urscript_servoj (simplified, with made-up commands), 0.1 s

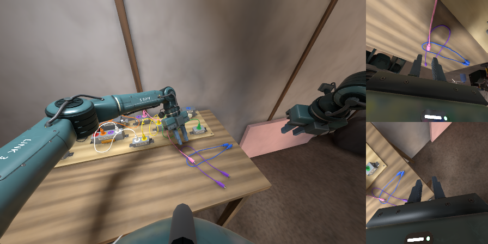R joints 102 83 -90 122 -103 84 -126, 436 -382 215, 42 -10 -90, -26 -97 -1, 26. L joints 88 10 -100 55 -55 85 -100, 499 0 103, -40 -32 -86, 62 -78 1, 26. Torso joints 386. Base. Head 0 38. Camera 116 0 506, 79 0 -62, 0 -100 0
right: servoj([1.7751, 1.4411, -1.5693, 2.1209, -1.7925, 1.4606, -2.1974])
right: rq_move(194)
left: servoj([1.5435, 0.1745, -1.7471, 0.9679, -0.9527, 1.4782, -1.7509])
left: rq_move(196)
set_torso([0.386])
set_base([0.000, 0.000, 0.0000])
set_head([-0.0017, 0.6641])

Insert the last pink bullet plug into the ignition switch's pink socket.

left: servoj([1.4402, 0.1715, -1.7093, 0.9421, -0.8946, 1.4305, -1.7424])
set_base([0.000, 0.000, 0.0001])
